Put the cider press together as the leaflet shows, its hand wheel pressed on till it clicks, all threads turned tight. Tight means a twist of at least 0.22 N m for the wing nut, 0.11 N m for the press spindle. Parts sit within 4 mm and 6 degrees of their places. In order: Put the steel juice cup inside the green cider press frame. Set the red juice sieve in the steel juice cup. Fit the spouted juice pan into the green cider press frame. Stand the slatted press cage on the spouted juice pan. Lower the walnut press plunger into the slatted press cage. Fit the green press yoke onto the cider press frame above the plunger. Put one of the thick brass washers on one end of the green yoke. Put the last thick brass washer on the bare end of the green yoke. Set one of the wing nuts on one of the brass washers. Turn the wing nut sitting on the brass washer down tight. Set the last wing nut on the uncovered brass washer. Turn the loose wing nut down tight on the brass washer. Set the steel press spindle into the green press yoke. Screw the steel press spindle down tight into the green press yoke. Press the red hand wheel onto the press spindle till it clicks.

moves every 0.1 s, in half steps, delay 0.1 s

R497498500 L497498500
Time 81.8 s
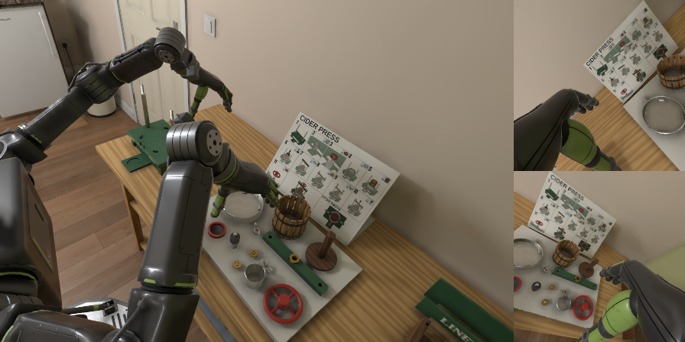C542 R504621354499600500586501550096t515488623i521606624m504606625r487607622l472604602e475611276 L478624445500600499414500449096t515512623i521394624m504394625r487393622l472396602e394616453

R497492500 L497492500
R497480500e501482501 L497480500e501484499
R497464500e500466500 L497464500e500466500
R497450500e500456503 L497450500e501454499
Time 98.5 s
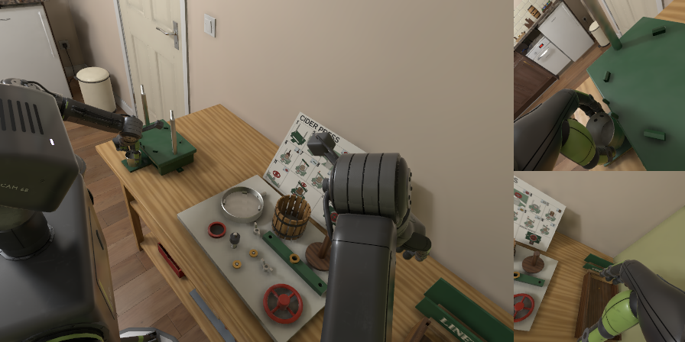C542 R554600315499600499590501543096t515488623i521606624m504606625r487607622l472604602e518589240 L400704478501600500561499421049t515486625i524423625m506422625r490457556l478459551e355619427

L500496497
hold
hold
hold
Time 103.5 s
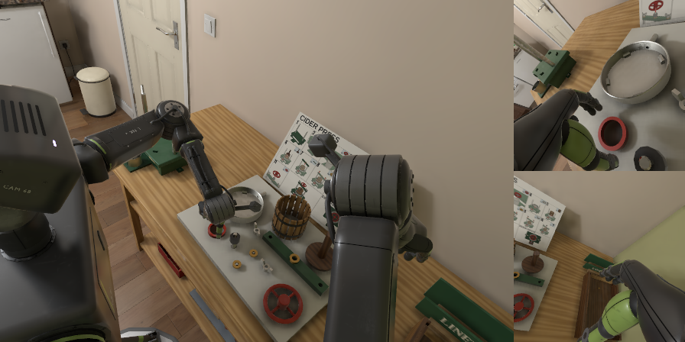C542 R554600315499600500590501543096t515488623i521606624m504606625r487607622l472604602e518589240 L489699400500600500524500403075t515498625i523408625m506408625r490460566l479461560e451625430

hold
L499500501
hold
hold
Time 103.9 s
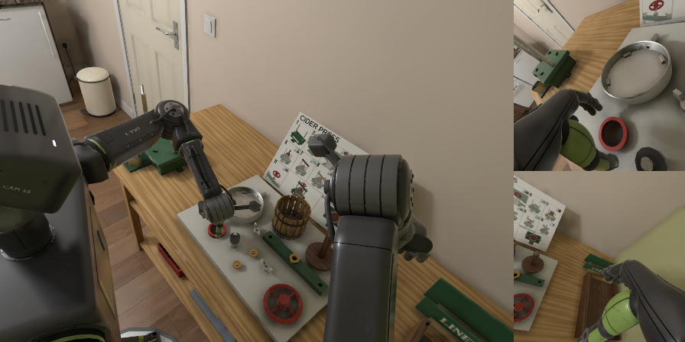C542 R554600315499600500590501543096t515488623i521606624m504606625r487607622l472604602e518589240 L489699400500600500524500403075t515498625i523408625m506408625r490460566l479461560e451625431

L500506500
L503520503
L503526503
L501520501
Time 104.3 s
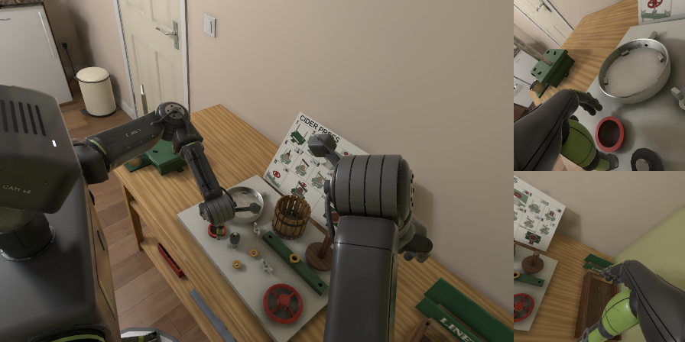C542 R554600315499600500590501543096t515488623i521606624m504606625r487607622l472604602e518589240 L490702401500600500524500403075t515498625i523408625m506408625r490460566l479461560e451626430

L500514500
L499512499
L497508500
L497502500
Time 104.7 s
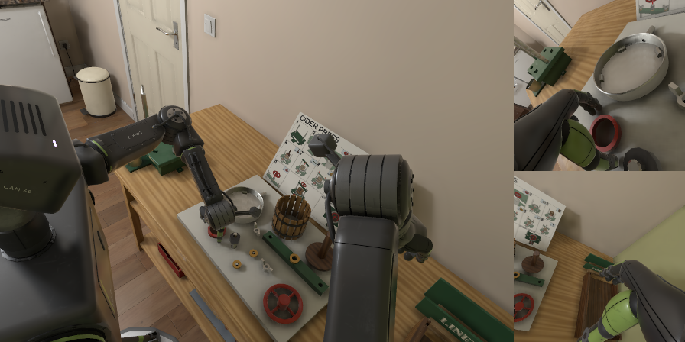C542 R554600315499600500590501543096t515488623i521606624m504606625r487607622l472604602e518589240 L490706401500600500524500403075t515498625i523408625m506408625r490460566l479461560e452629430

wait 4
L497500500
L497502500
Lt500496500i500505500m500505500
hold
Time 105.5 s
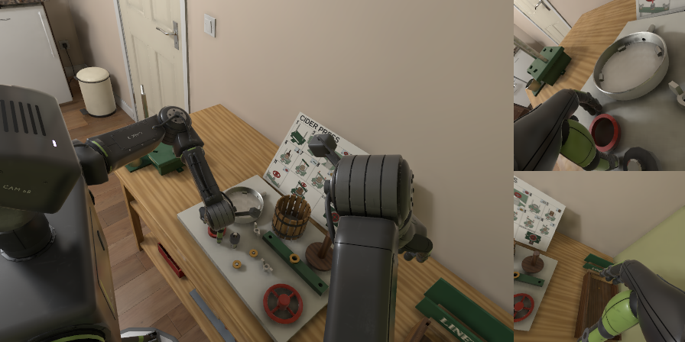C542 R554600315499600500590501543096t515488623i521606624m504606625r487607622l472604602e518589240 L490706401500600500524500403075t515498625i523408625m506408625r490460566l479461560e452629430

Li500505500
Lt500496500i500505500m500505500
Li500505500m500505500
Lt500496500i500505500m500505500
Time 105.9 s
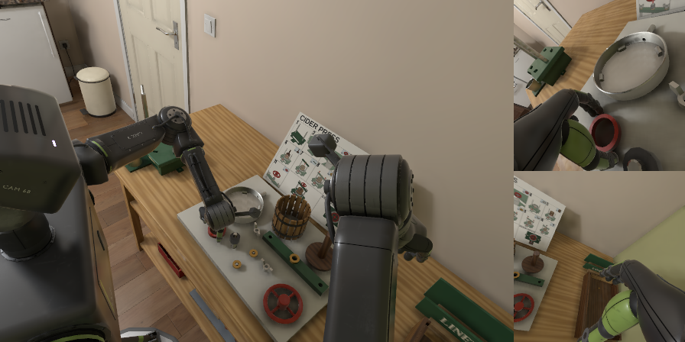C542 R554600315499600500590501543096t515488623i521606624m504606625r487607622l472604602e518589240 L490706401500600500524500403066t515495625i523415625m506412625r490460566l479461560e452629430

Lt500496500i500505500m500505500
Lt500496500i500501500m500505500
Lt500496500i500499500m500505500
Lt500496500m500505500
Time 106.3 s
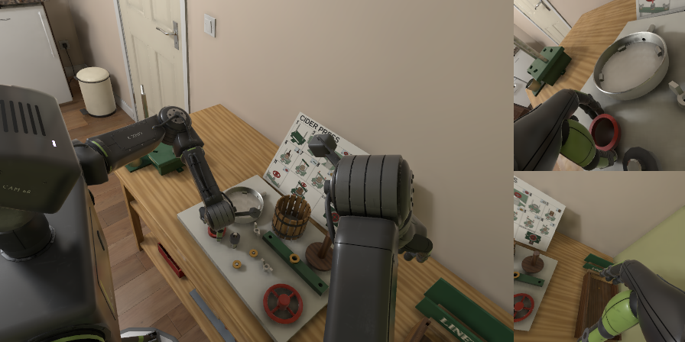C542 R554600315499600500590501543096t515488623i521606624m504606625r487607622l472604602e518589240 L490706401500600500524500403057t515491625i523419625m506419625r490460566l479461560e452629430

Lt500496500m500505500
L499500501t500496500i500503500m500502500
Lt500489499i500506500m500505499r500500498l500499498
Lt501482498i500509499m500507498r500500497l501500497
Lm500508498r500500497l501500497
Lt501482498i499510499m500511498r500500497l501499497
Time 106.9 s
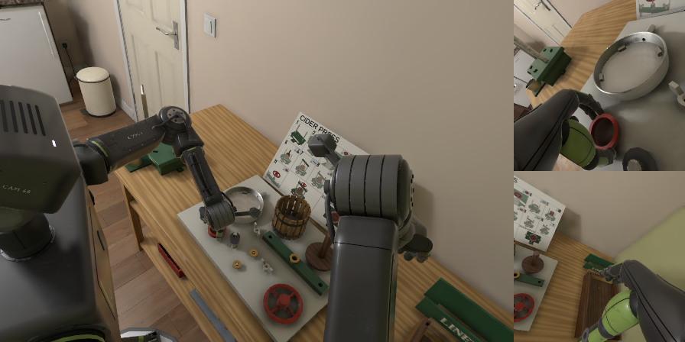C542 R554600315499600500590501543096t515488623i521606624m504606625r487607622l472604602e518589240 L490706401500600500524500403053t515489624i524420625m506420625r490460564l479461558e452629430

Lr500500497l501500498
Lr500500497l500500498
Lt501481498i499509499r500500497l500500498
L499494499
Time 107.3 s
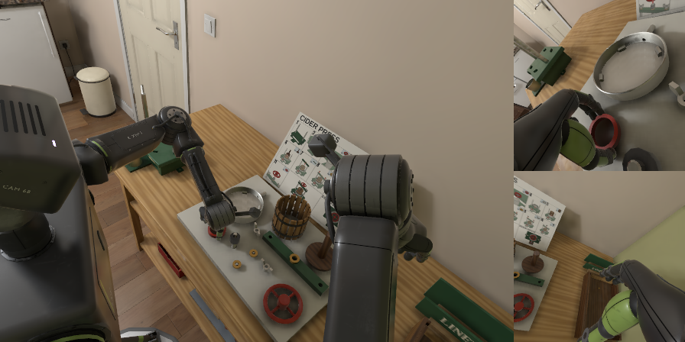C542 R554600315499600500590501543096t515488623i521606624m504606625r487607622l472604602e518589240 L490706401500600500524500403052t515489624i524421625m507421625r490460560l479460554e452629430

L499474499r500499497l500499498
L494454505
L479450524500498500500
L462456547r499499499l500499499
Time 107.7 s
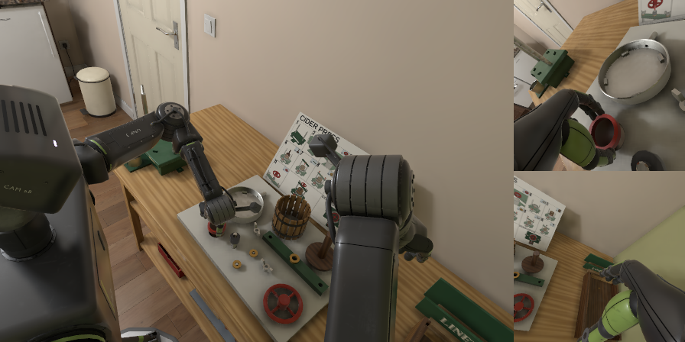C542 R554600315499600500590501543096t515488623i521606624m504606625r487607622l472604602e518589240 L489700402500600500524500403052t515489624i524422625m507421625r490459557l479459552e451627431

L443464572500496500500e415470546
L429470592e391470549
L423474600500496500500r500498499
L422476599500494500500
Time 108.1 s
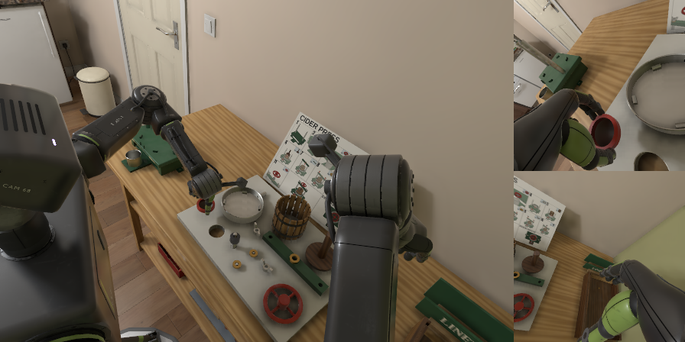C542 R554600315499600500590501543096t515488623i521606624m504606625r487607622l472604602e518589240 L477693419500600500526500403052t515489624i524422625m507421625r490458556l478458551e433621440

L421480594500494500500
L418480591500492500500
L411480587501490501500
L406480581503490500500
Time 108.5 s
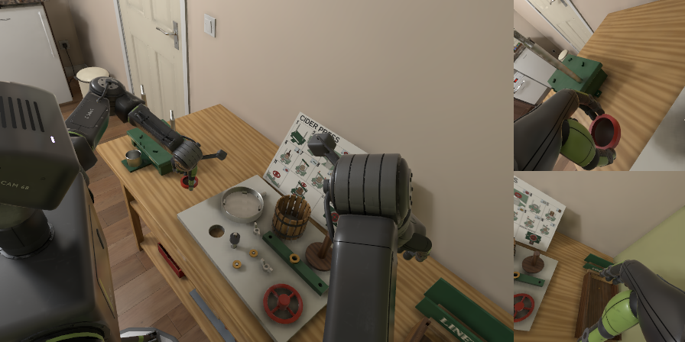C542 R554600315499600500590501543096t515488623i521606624m504606625r487607622l472604602e518589239 L460689440500600499531499405052t515489624i524422625m507421625r490457556l478458551e403620445

L401478569501490499500
L393476560500492500500e368536457
L389474553501494501500e373546441
L387476550501494501500
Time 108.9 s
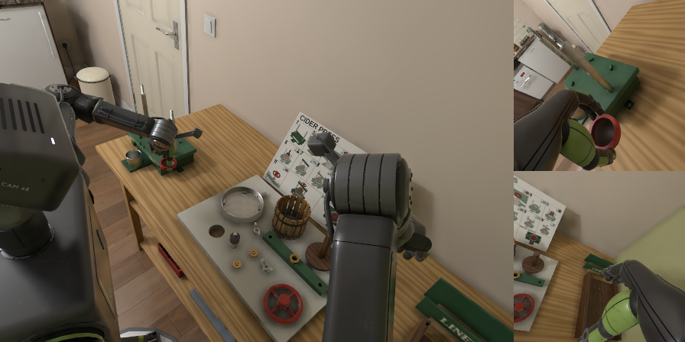C542 R554600315499600499590501543096t515488623i521606624m504606625r487607622l472604602e518589240 L437684455500600499537499407052t515489624i524422625m507421625r490457556l478458551e374626439

L389482550501494499500
L389494556500494500500
L397510565501494501500e436526437
L410524567501496501500e456518451
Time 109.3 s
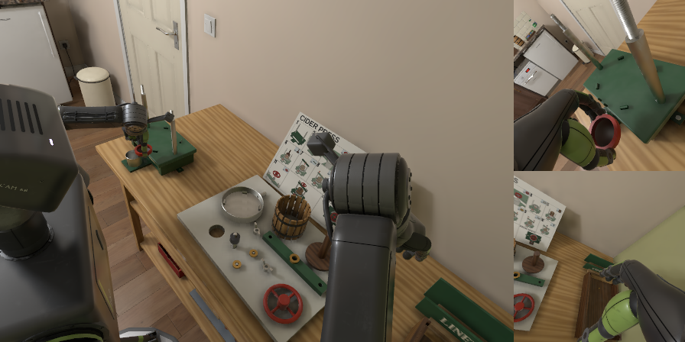C542 R554600315499600500590501543096t515488623i521606624m504606625r487607622l472604602e518589240 L413682467501600499541499409052t515489624i524422625m507421625r490457556l478458551e351635423

L434530556e475512469
L458526540503498500500
L482516522503498500500
hold
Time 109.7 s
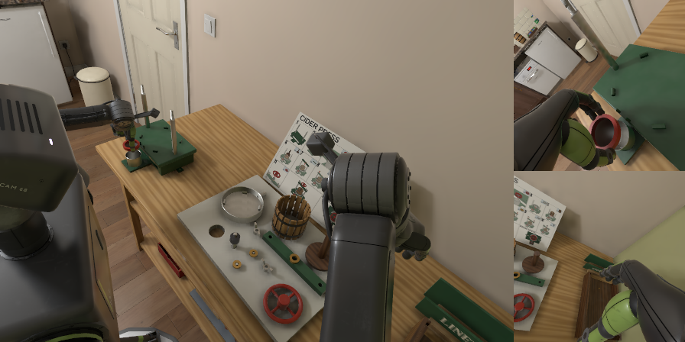C542 R553600315500600499590501543096t515488623i521606624m504606625r487607622l472604602e518589240 L401687478500600500543500410052t515489624i524422625m507421625r490457556l478458551e345638416

hold
hold
hold
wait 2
L503496497t502481498
